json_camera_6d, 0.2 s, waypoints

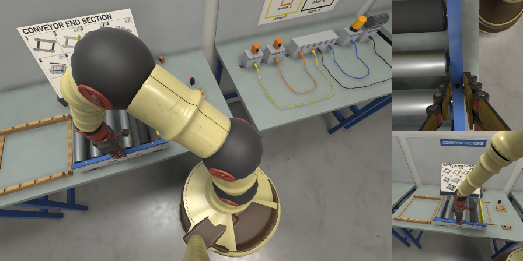R -350 100 848, -1 45 89, 30 85 -42, 20. Base. Camera 905, 0 -44 -90
{"arm": {"position": [-0.350, 0.100, 0.848], "rotation": [0.954, -0.263, 0.142, 0.299, 0.855, -0.424], "gripper": 0.020}, "base": [0.000, 0.000, 0.000]}

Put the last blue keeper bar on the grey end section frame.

{"arm": {"position": [-0.350, 0.101, 0.850], "rotation": [0.954, -0.267, 0.135, 0.299, 0.855, -0.424], "gripper": 0.010}, "base": [0.000, 0.000, 0.000]}
